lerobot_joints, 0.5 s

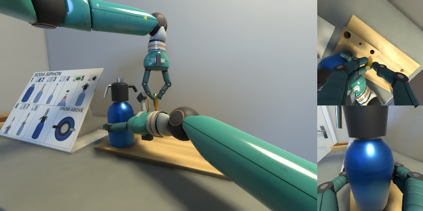R joints 67 0 -41 72 64 -27 57, 512 312 79, 26 95 -17, 96 -27 1, 69, tips 0 -44 145, 12 42 145, -12 43 146. L joints 112 56 -76 68 -82 96 -20, 613 227 165, 0 1 -100, 56 -83 -1, 8, tips 0 12 145, 12 -13 146, -12 -14 146. Torso joints 423. Base. Head 23 8. Camera 187 36 196, 91 39 -15, 39 -92 0
{"right_j1.pos": 67.2, "right_j2.pos": 0.0, "right_j3.pos": -41.4, "right_j4.pos": 72.1, "right_j5.pos": 63.9, "right_j6.pos": -27.0, "right_j7.pos": 56.9, "right_grip.pos": 55, "right_thumb_x.pos": 0.0, "right_thumb_y.pos": -44.4, "right_thumb_z.pos": 145.1, "right_index_x.pos": 11.5, "right_index_y.pos": 41.6, "right_index_z.pos": 145.2, "right_middle_x.pos": -11.5, "right_middle_y.pos": 42.5, "right_middle_z.pos": 146.3, "left_j1.pos": 111.7, "left_j2.pos": 56.4, "left_j3.pos": -75.5, "left_j4.pos": 67.6, "left_j5.pos": -81.9, "left_j6.pos": 95.7, "left_j7.pos": -19.7, "left_grip.pos": 7, "left_thumb_x.pos": 0.0, "left_thumb_y.pos": 12.1, "left_thumb_z.pos": 145.0, "left_index_x.pos": 11.5, "left_index_y.pos": -12.7, "left_index_z.pos": 146.5, "left_middle_x.pos": -11.5, "left_middle_y.pos": -13.7, "left_middle_z.pos": 146.3, "t1.pos": 423.5, "forward.pos": 0.0, "left.pos": 0.0, "turn_left.pos": 0.0, "pan.pos": 23.1, "tilt.pos": 8.4}

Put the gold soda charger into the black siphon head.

{"right_j1.pos": 67.1, "right_j2.pos": 0.0, "right_j3.pos": -41.5, "right_j4.pos": 72.0, "right_j5.pos": 64.0, "right_j6.pos": -27.0, "right_j7.pos": 56.8, "right_grip.pos": 43, "right_thumb_x.pos": 0.0, "right_thumb_y.pos": -12.8, "right_thumb_z.pos": 138.5, "right_index_x.pos": 11.5, "right_index_y.pos": 16.9, "right_index_z.pos": 140.4, "right_middle_x.pos": -11.5, "right_middle_y.pos": 17.1, "right_middle_z.pos": 142.1, "left_j1.pos": 120.1, "left_j2.pos": 65.8, "left_j3.pos": -74.4, "left_j4.pos": 73.9, "left_j5.pos": -75.7, "left_j6.pos": 105.1, "left_j7.pos": 7.2, "left_grip.pos": 0, "left_thumb_x.pos": 0.0, "left_thumb_y.pos": 2.9, "left_thumb_z.pos": 141.0, "left_index_x.pos": 11.5, "left_index_y.pos": -5.7, "left_index_z.pos": 143.5, "left_middle_x.pos": -11.5, "left_middle_y.pos": -6.7, "left_middle_z.pos": 143.4, "t1.pos": 424.2, "forward.pos": -0.1, "left.pos": 0.0, "turn_left.pos": 0.0, "pan.pos": 23.0, "tilt.pos": 8.3}
